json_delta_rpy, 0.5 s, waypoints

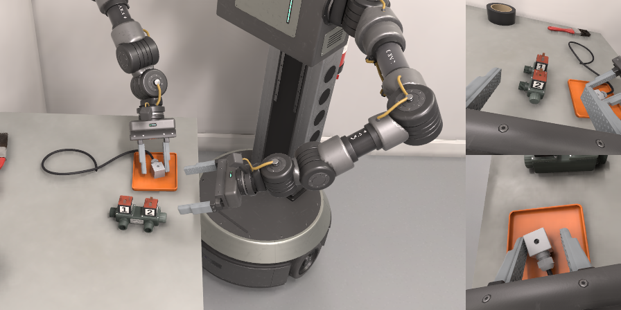R 606 69 23, 41 55 -72, 80 -60 0, 45. L 665 231 116, 58 -74 -34, -78 -62 0, 110. Camera 1395 881 1150, -59 -43 -68, -66 75 9

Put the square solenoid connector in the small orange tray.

{"right": {"position": {"x": -28.4, "y": -37.5, "z": 48.4}, "rotation": {"roll": 0.1, "pitch": -0.4, "yaw": -0.7}}, "left": {"position": {"x": 0.0, "y": -0.4, "z": 0.1}, "rotation": {"roll": -0.1, "pitch": 0.0, "yaw": 0.6}}}
